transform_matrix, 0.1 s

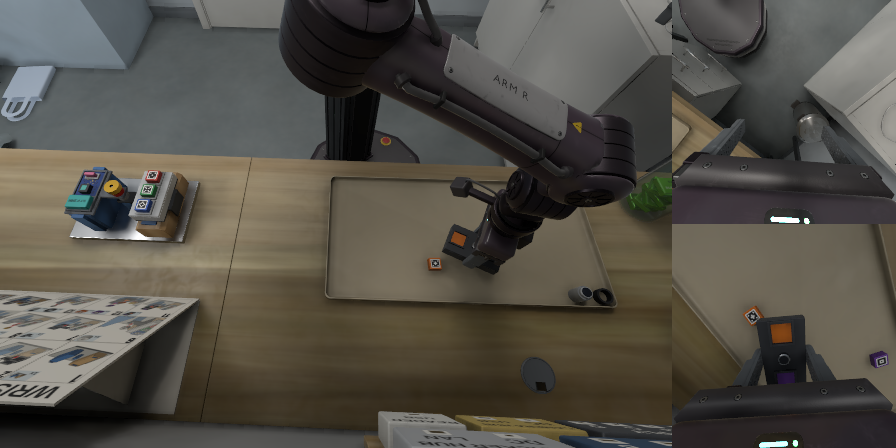R 514 -218 811, 0 0 -100, -44 90 0, 57. L 411 423 974, 0 0 -100, 0 100 0, 110. Base. Camera 512 -552 1353, -33 26 -91, 61 79 0
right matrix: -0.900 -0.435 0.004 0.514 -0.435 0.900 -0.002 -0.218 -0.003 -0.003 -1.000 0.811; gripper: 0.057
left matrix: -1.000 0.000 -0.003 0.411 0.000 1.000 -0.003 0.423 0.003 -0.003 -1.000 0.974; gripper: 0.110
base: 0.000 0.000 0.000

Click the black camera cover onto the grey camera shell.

right matrix: -0.914 -0.406 0.002 0.481 -0.406 0.914 0.002 -0.250 -0.003 0.001 -1.000 0.829; gripper: 0.048
left matrix: -1.000 0.000 -0.001 0.411 0.000 1.000 -0.001 0.423 0.001 -0.001 -1.000 0.975
